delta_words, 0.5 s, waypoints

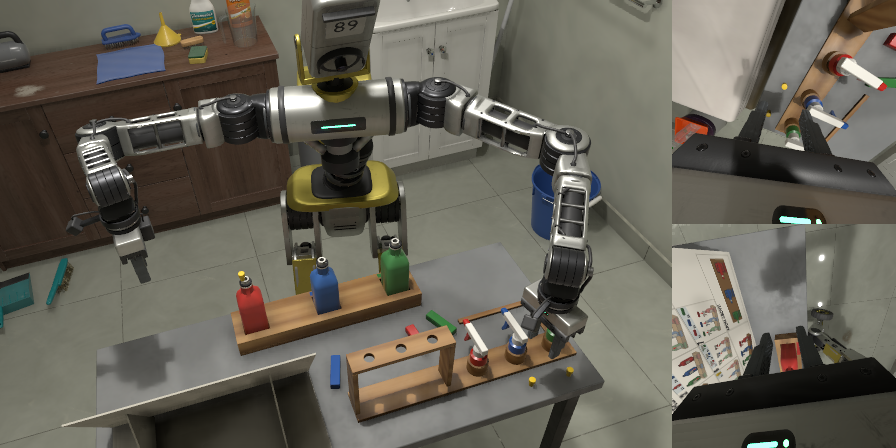R -435 820 805, 0 100 -1, -39 1 92, 34. L 341 950 691, 0 100 0, -51 0 86, 45. Base. Camera 1101, -4 67 74, 100 6 0

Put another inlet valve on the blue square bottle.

R right 0 L left 1 down 77 away 2 ccw 43 close 5 B500500500
